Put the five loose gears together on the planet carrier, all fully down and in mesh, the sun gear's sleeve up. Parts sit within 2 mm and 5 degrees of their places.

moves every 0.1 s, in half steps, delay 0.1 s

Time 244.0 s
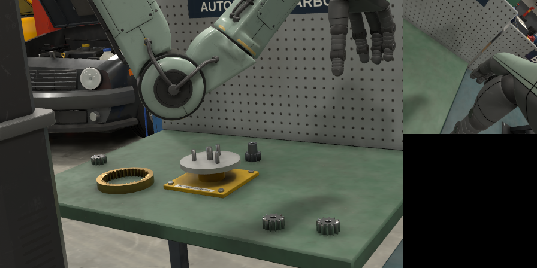C514 R568539517501600500559500581115t519487648i527625649m505626650r484626645e489537480

hold
B495500501
B484500503
B470500506
B460500508
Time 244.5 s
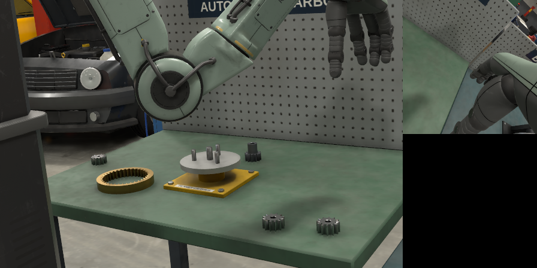C514 R564540513500600499558500581115t519487648i527625649m505626650r484626645e485537475

B456500509
B458500508
B467500507
B481500504
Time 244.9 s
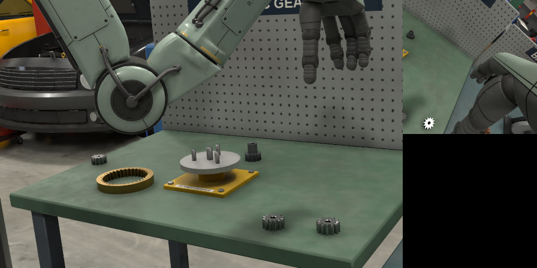C514 R552539501501600500556499583115t519487648i527625649m505626650r484626645e476537464

hold
hold
hold
hold
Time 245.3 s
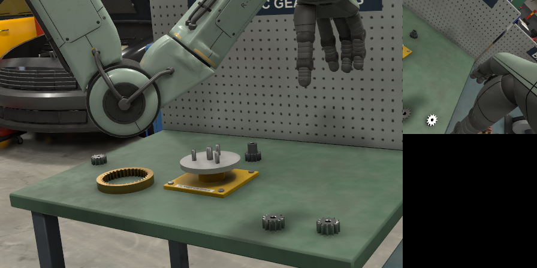C514 R551539500500600500556500583115t519487648i527625649m505626650r484626645e473537461

hold
hold
hold
hold
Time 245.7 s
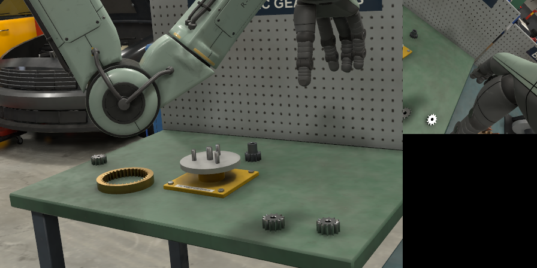C514 R551539499501600500556500583115t519487648i527625649m505626650r484626645e473537461

hold
hold
Rm500499500
Ri498500500m500486501r500492501
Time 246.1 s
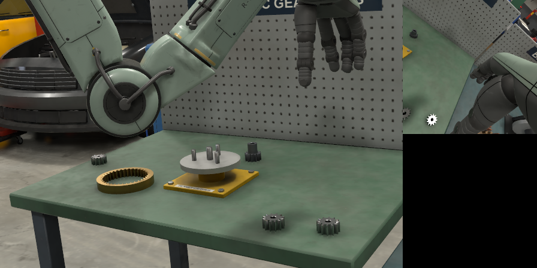C514 R551539500500600500556500583115t519487648i527625649m505626650r484626645e473537461

Ri495500500m501449485r500462497
Ri493500499m502432456r502428468
Rm502446446r502435444
Rm502476459r504463440
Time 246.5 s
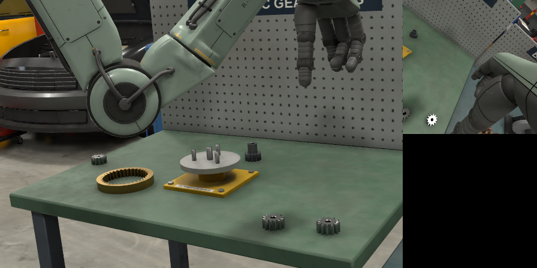C514 R551539500500600500556500583088t519487648i522625649m506564623r483568631e473537461

Rr502491463
Rm501498492
Rm500500495r500500496
Rm500500496
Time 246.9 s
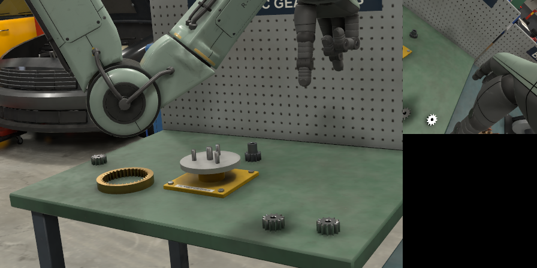C514 R551539500501600500556500583082t520487647i520625648m508552593r487548581e473537461

hold
hold
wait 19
R500548500500510500500t500501500i499495501
R501596502500522500500t500504501i499489502
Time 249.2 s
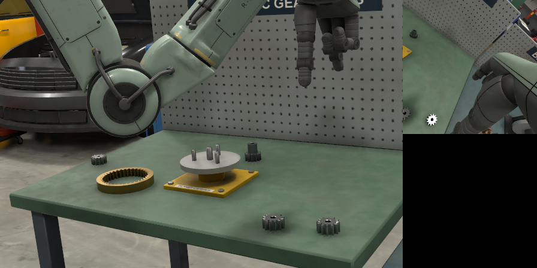C514 R551540500501600500557499582082t519487647i520625648m508552590r487549580e473537461

R498614501500526500500t500507501i500487502
R498614501499524498500t500509501i500487501
R498614501499524498500t500511500i500489500
R500616500499526498500t500511500i500489500
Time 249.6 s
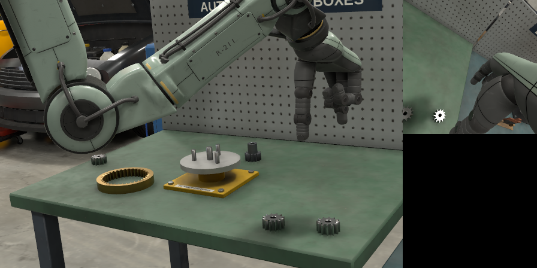C514 R551565500500600500571500571066t520495649i520609650m508552590r487549580e458541459

R500616500499526498500t500511500i500489500
R498614501501524497500t500511500i500489500
R498614501501524497500t500511500i500491500
R498608501499524498500t500511500i500496500
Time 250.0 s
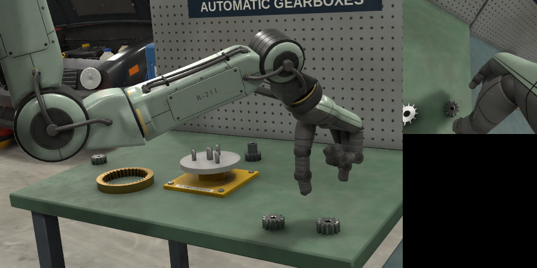C514 R551590500500600500583500556046t520509649i519596650m508552590r487549580e448543457

R498580501499516498500t500499500
R500548500t500506500i501491499m500500498r500500499
R500528500t499500500i500498500m500501500r500499500
R499518498t500505500m500500501r500499500
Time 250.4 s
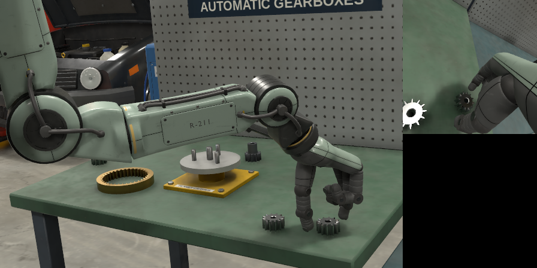C514 R551605500500600500588500548036t520515649i520589650m508552589r487549580e445543457

R498510501t500502500i500501500m500500501r500500501
Rt501511499i501491499m500500498r500501498
R500500500t500501500i500501500m500500499r500501500
Rt500502500i500501500
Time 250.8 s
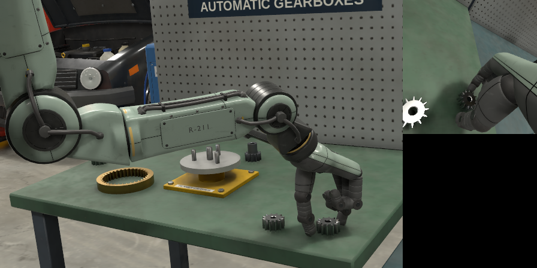C514 R551607500500600500588500548028t520522648i520586650m508553588r487549579e445543457

Rt499500500i499503500m500500501
R500498500500496500500t500502500i500497500
R500498500500494500500t500507499i500492499m500500498r500500498
R501498502500496500500t500502500i500498500m500500501r500499500
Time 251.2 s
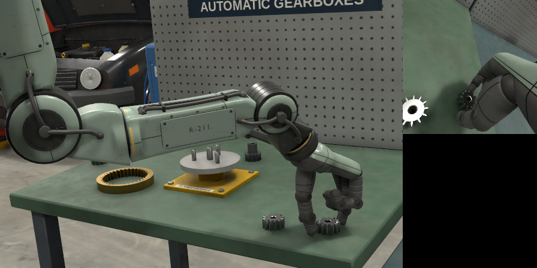C514 R551607500500600500587500550026t520524648i520586650m508552589r487549579e445543457

Rt500505500i500497500
R500500500t500506501i500497501r500500501
Rt500505500i500497500
Rt500504500i500495500
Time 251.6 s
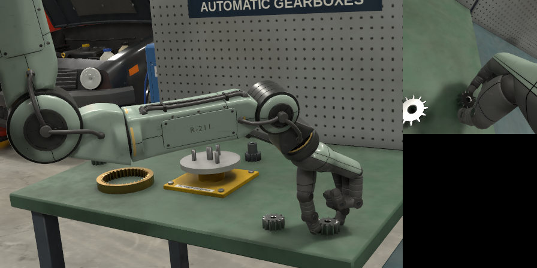C514 R551607500500600500586500551020t520529649i520584650m508552590r487548580e445543457

Rt500503499i500495499
Rt500510498i501489498m500500497r500500497
Rt501517496i502483496m500499496r500500496
Rt502518495i503483495
R499498503500498500500t502519495i503482495m500500496r500500497
R495482508500490500500t501516496i502485496m500500496r500500497
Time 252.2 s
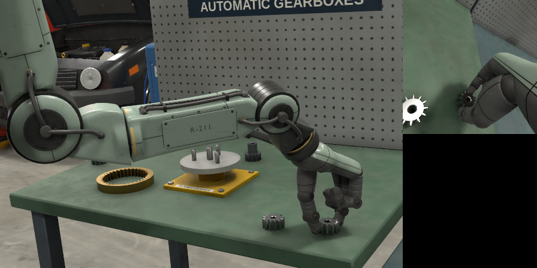C514 R551607500500600500586500551016t520531648i520581650m508552586r487549576e445543457

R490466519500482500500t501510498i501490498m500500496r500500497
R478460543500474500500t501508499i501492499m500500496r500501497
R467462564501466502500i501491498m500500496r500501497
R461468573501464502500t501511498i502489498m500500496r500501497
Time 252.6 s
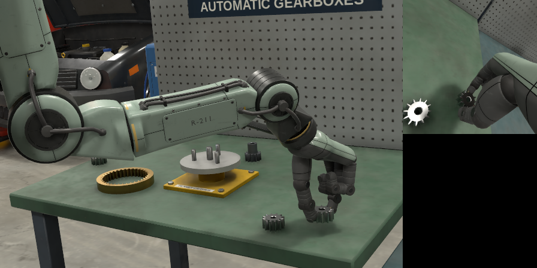C514 R548601505501600500579500561017t520530648i520582650m508552581r487549573e445543457

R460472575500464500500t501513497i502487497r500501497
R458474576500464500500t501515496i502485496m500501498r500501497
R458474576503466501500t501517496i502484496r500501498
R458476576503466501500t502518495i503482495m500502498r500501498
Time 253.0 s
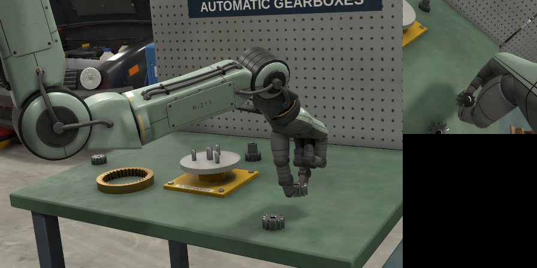C514 R539594524501600499556500583007t520537647i521574648m508552577r487551568e448543460

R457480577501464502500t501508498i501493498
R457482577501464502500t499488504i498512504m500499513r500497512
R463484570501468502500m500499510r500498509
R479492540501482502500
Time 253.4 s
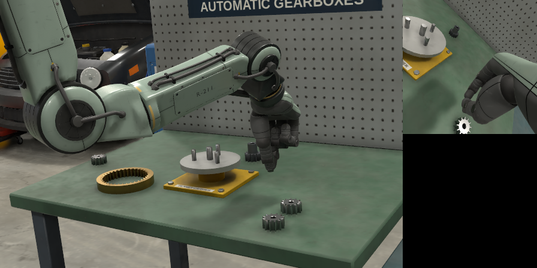C514 R529589541501600499533500595000t520542647i522571648m508552582r487549573e453542465

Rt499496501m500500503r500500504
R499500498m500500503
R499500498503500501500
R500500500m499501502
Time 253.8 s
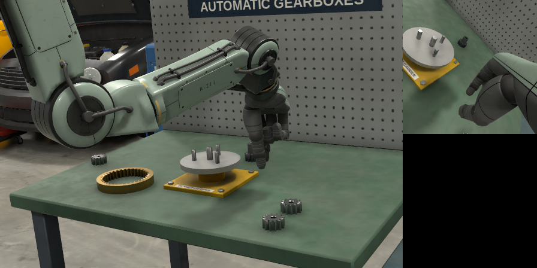C514 R528588544500600499528500596012t519534649i521579650m508552588r487548579e454542466

hold
R500502500500502500500t500499500
R508506486500514500500t500496500i499504500
R515512473500530500500t500492500i499507500
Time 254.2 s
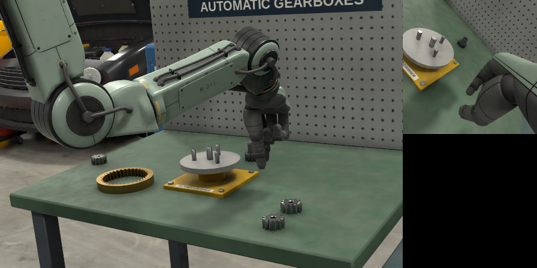C514 R528589544500600500528500596012t519534649i521579650m508553589r487548580e453542465

R521518464500538500500t500490500i499510500
R524520461500538500500t500490500i499510500
R525524460499538498500
R525526460499538498500
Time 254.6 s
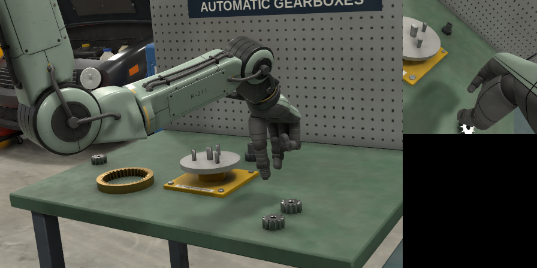C514 R532592537499600501552500586027t519524649i520588650m508553590r487548580e449543462

R522530462498536501500
R521532466500536500500
R514538475499528498500
R506542487497518499500
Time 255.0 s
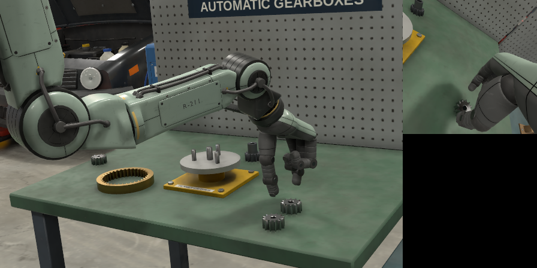C514 R537598528499600501574500567032t519521649i519592650m508553590r487548580e445543459

R501536497499510498500
R500524500
R500514500
hold
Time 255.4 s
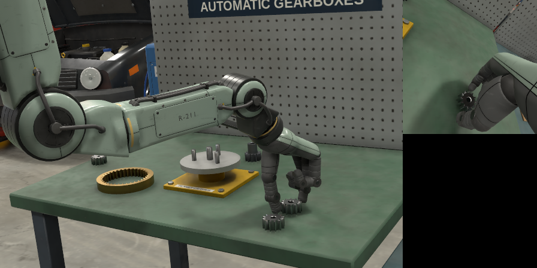C514 R538606527500600500580500560032t519521649i519592650m508553590r487548580e444543459

hold
R502500499498494501500t501503500i500497500
R504502499498492501500t501506499i501496499
R504502499500494500500t501511499i501490499m500499497r500500498
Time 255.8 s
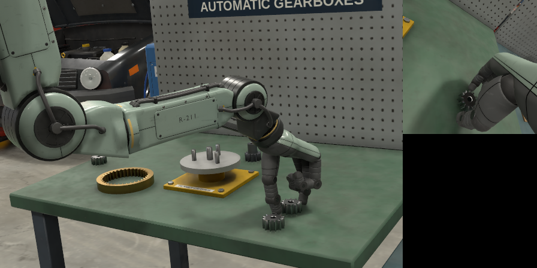C514 R538607527500600500578500562031t519521649i519591650m508553590r487548580e445543459

Rt500503500i500497500m500499500r500500501
Rt500504500i500496500m500500501r500500501
Rt500496500i500497500r500500501
Ri500495500
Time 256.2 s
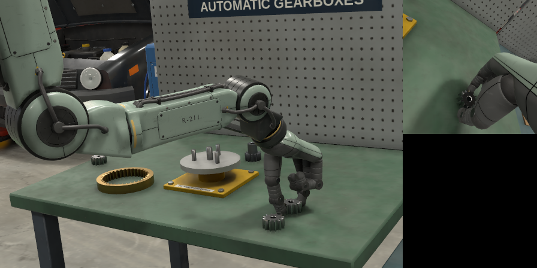C514 R539607526500600500577500564021t520528648i520586650m508552589r487548580e445543459

Rt499499500i499500500
Rt500508499i500495499m500500499r500500499
Rt501516498i501488497m500500496r500500496
Rt501519496i502484496
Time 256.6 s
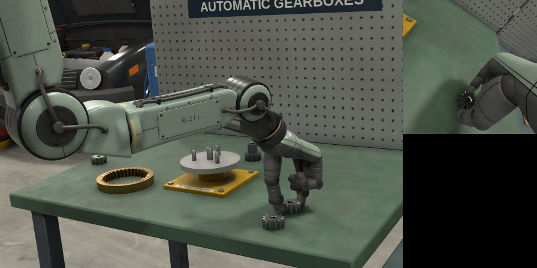C514 R539607526500600500577500564021t519527648i520583650m508552589r487548580e445543459

R499496503t501516496i502484496m500500496r500500496
R497482508500492500500t501517496i502483496m500500496r500500497
R491466516500482500500i503483496r500500497
R482460531500474500500m500500496r500500497
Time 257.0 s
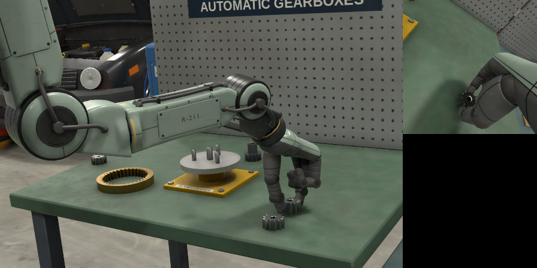C514 R538606527500600500575500566017t519531648i520582650m508553584r487548575e445543459

R475462546500468500500m500500496r500501497
R471466554501464502500
R468468557501464502500m500500497r500501497
R468472557501466502500m500501497r500501497
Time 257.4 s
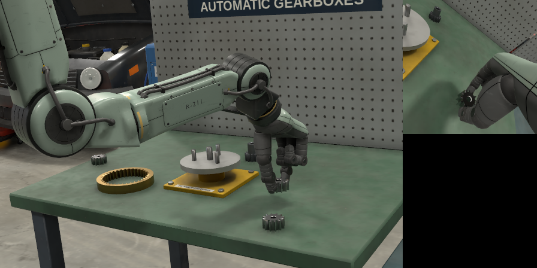C514 R533598536500600500558500581017t519531648i521581650m508553580r487549571e448543462

R468474557501466502500
R468474557501464502500
R467476560502464499500t502516496m500501499r500502499
R467478560502466499500
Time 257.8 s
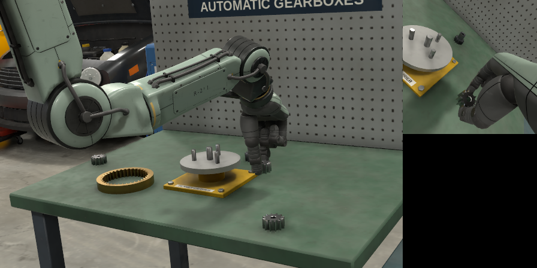C514 R526592549500600499534501594018t519531648i521581650m508554577r487550568e453542467

R468478557501466502500
R466478558501466502500
R467480560501466502500
R467482560501464502500
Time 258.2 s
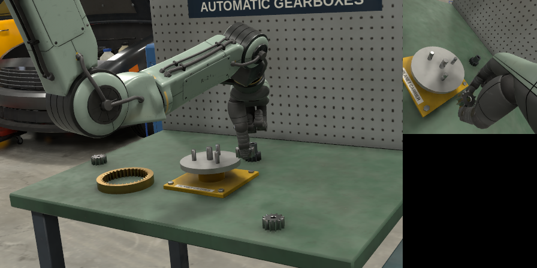C514 R518587564501600499505501600018t519531648i521581650m508554576r487552568e460539476

R467482560501464502500
R467486560501466502500
R467488560502466499500
R468492555502466499500
